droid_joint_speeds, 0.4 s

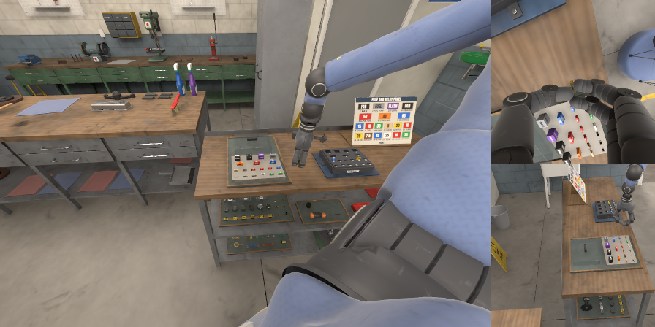R joints 0 121 -20 126 -55 12 0, 472 -626 88, 3 -1 -100, -57 82 -3, 0, tips 0 -11 158, 15 9 161, -15 5 159. Torso joints 646. Base. Head -37 40. Camera 121 -58 611, 61 -46 -65, -61 -80 0

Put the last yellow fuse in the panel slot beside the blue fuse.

[0.34, 0.11, -0.62, -0.23, 0.13, 0.19, -0.47, 1.00, 0.000, 0.000, 0.000, 0.000, 0.000, 0.000, 0.000, 0.000, 0.000, 0.001, 0.000, 0.000, 0.000, 0.00, 0.00]
